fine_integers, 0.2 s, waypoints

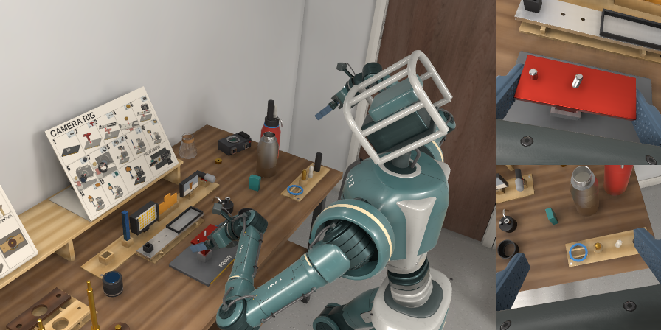R 390 -399 354, 64 0 -77, 0 -100 1, 110. L 512 123 87, 77 0 -63, 0 -100 0, 102. Base. Camera -196 1114 1120, 43 -73 -53, -85 -53 5
38962,-39939,35429,29503,41,10641,11000,51184,12316,8685,-28348,12,-13441,10160,0,0,0

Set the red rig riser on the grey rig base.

38988,-39930,35405,29502,41,10645,11000,51221,12337,7233,-28340,6,-13471,8400,-42,-9,-3
